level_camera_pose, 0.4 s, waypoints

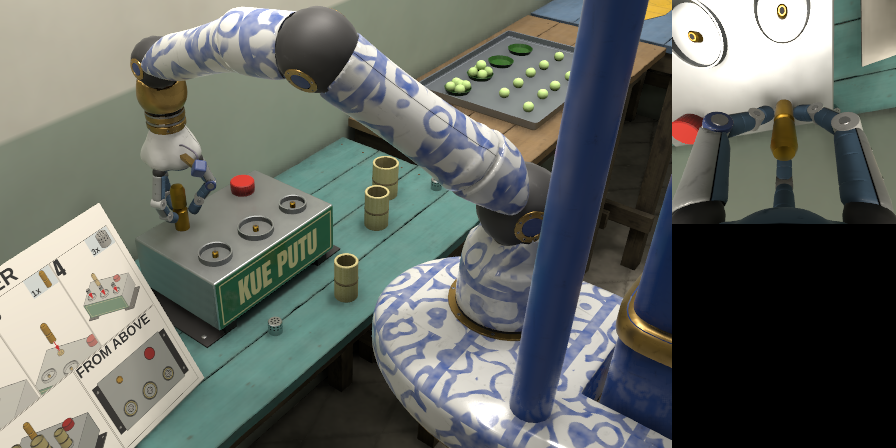R -258 681 1017, 0 100 -1, -99 0 -14, 25, tips 0 -21 145, 19 10 145, -16 10 144. Base. Camera 1573, 0 57 82, 100 0 0
R436670504500600499401500486025t500500500i500500500m500500500 B500500500

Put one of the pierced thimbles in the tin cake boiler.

R435663505500600500401500487037t500496502i502502502m494502502
